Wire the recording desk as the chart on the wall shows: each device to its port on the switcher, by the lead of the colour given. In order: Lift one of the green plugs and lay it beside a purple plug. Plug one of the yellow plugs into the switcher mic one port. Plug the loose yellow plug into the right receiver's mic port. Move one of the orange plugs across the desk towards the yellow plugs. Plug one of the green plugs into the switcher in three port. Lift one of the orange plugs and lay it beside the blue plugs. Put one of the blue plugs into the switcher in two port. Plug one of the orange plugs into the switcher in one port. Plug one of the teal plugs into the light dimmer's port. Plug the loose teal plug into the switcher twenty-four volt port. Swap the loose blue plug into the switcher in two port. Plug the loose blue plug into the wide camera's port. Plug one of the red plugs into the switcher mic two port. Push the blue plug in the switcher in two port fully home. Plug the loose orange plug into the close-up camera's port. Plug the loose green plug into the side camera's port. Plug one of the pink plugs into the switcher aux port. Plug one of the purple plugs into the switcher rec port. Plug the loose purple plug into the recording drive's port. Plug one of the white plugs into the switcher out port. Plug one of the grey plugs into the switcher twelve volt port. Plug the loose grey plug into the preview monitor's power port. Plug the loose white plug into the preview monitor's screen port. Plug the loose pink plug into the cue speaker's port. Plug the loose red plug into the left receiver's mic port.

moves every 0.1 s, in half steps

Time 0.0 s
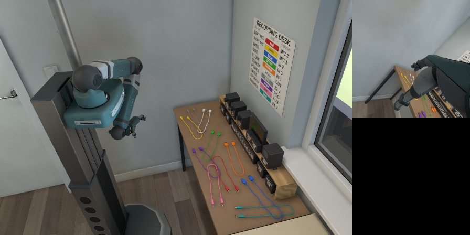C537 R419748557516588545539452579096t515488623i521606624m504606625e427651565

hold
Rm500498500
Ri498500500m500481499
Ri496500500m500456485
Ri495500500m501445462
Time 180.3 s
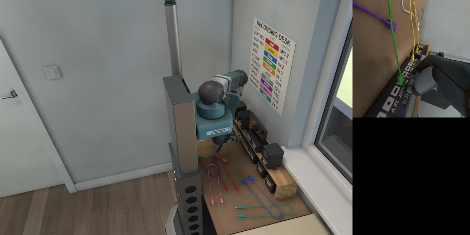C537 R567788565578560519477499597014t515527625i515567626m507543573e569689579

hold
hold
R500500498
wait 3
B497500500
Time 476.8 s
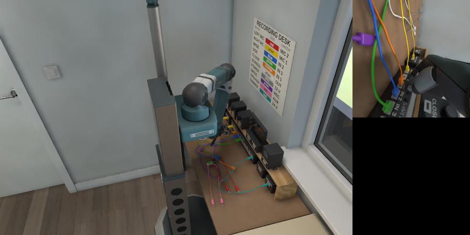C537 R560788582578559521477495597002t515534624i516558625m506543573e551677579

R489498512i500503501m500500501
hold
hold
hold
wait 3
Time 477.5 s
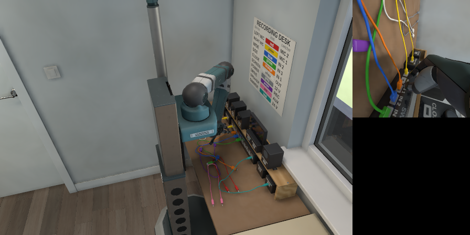C537 R558788584576561522476495597004t515533624i516561626m506544574e549676580

R506514512498500500500
R510528521
R508530518
R506526510
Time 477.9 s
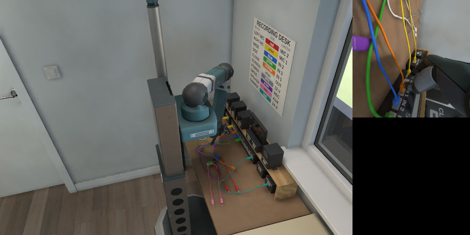C537 R560793587576561522476495597004t515533624i516561626m506544574e549678580

R503520505
R501516502
hold
hold
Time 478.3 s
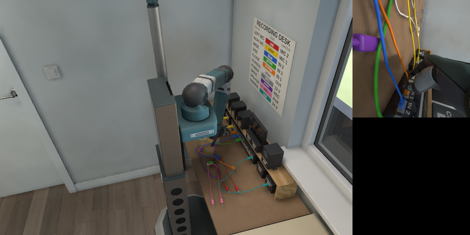C537 R560796587576561522476495597004t515533624i516561626m506544574e549681579

R500500500
Rt500502499i500497499
Rt501508498i501492498m500500498
Rt501514495i502486495m500500497
Rt501518494i502485494m500500497
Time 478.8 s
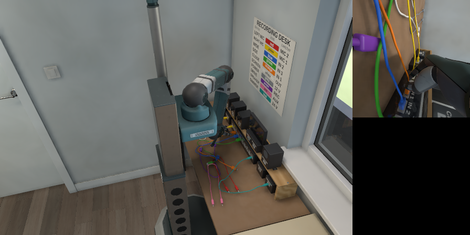C537 R561796587576561522476495597000t515535624i517554624m506544573e549681579

Rm500500497
Rm500500497
Rm500500497
Rt501515495i501492497m500500497
Rt501514495i501493497m500500497
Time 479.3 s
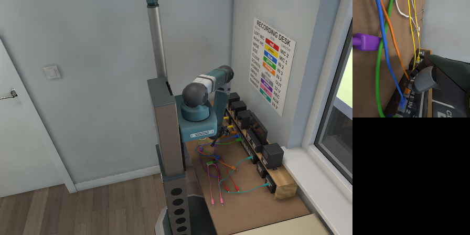C537 R561796587576561521476495597000t516537624i517552623m506544568e549681579

Rt501513496m500500497
Rt501512496i501494498m500500497
Rt501511497i501496499m500500497
Rt501510497
R501500504t500508498i500497499m500501498
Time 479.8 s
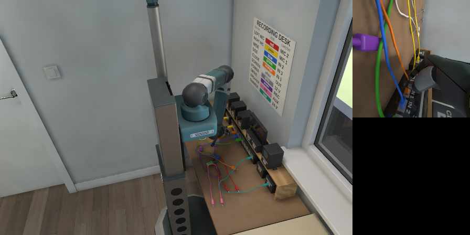C537 R561796587576561521476495597000t516537624i517552624m506544564e549681579

R505500505t499499500i498506502m500500510
R507500504i498507502m500499511
R508498502500502500500t499499500i499507502
R507498497i499502501m500500502
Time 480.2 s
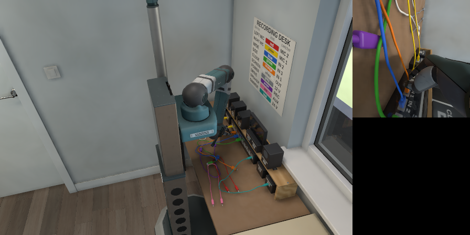C537 R562796587576562520477496597000t517536624i516559626m506543574e550681579

R505500497500502500500t497499501i500499500m500500501
R505500495500502500500
R507500496t495498501
R509500498500502500500
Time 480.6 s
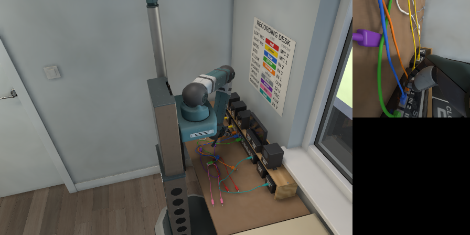C537 R562796585576562519479496598000t518537625i516558626m506543575e551681578

R510498500t494498500
R511498505502502499500t494497500
R513498505502502499500t493497500
R513500505500502500500
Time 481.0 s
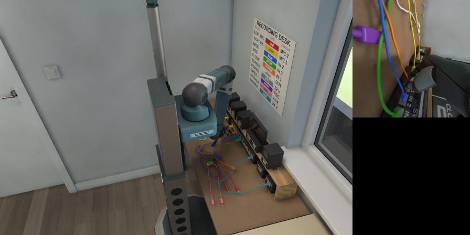C537 R563796585577562518480496598000t517537624i516558626m506543575e552681578

hold
R511500507t493497501
Rt492496501
hold
Rt491496500
Rt491495500
Rt490495500
hold
R509500506
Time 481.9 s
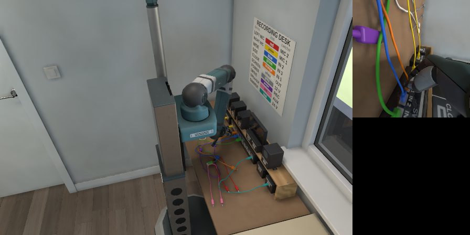C537 R563796585576562518480496598000t517537624i516558626m506543575e552680578

R503502505t489495500i500500499
R500502502500498498500t489494500
R496502501500498498500
R496500501t490491500i499503500
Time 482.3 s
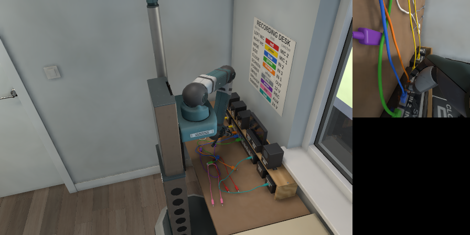C537 R562796585576562519479496598002t510533624i516558625m506543575e551681578

Rt494493500i499503501
R498494501t498495500
R494484501500498500500t503499501
R486472505500496500500t508504500
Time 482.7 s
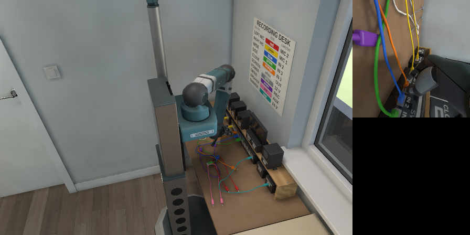C537 R561794585576562520478496597010t508528625i515560626m506543575e551680578

R476464513500492500500t508505500
R476468515500492500500
hold
R498496501t501501500
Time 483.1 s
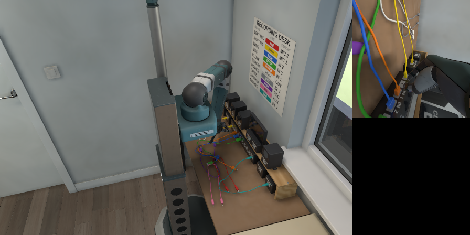C537 R558789587575562523474496596005t515532624i515560626m506543575e548674581

R500500500
hold
hold
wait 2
R493494486504506509500t500492500i499509500
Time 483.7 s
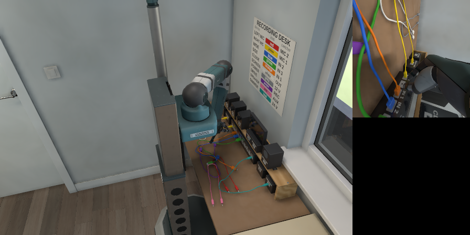C537 R558789587575562523474496596005t515532624i515560626m506543575e547674581

R484488472508512520500
R480484462508518527500i500507500
R481482461510520529500
R482484461510522529500
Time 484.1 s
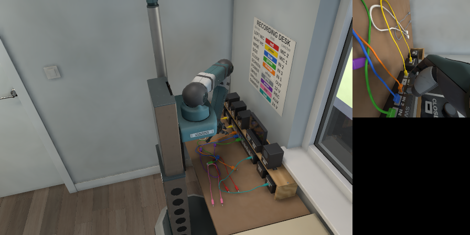C537 R554786580566573519487486598016t515525624i515569626m506543575e549672581

R482486461510522527500
R484488461510522527500
R488490462510524527500
R492494463511526525500
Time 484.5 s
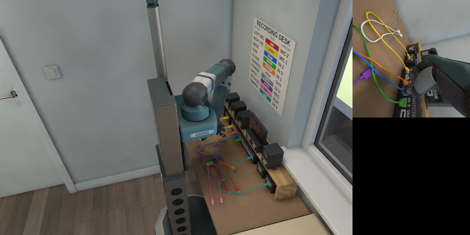C537 R550784572552584515507478597017t515525624i515569626m506543575e552672579

R494496464509526525500
R498496467509526525500
R500498467509526523500
R500500467511528521500
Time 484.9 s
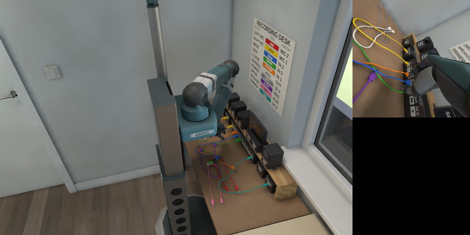C537 R548783565539591512529475592017t515525624i515569626m506543575e556672575

R499500469510526521500
R500498475508522516500
R500498482506516512500
R500500490503510507500
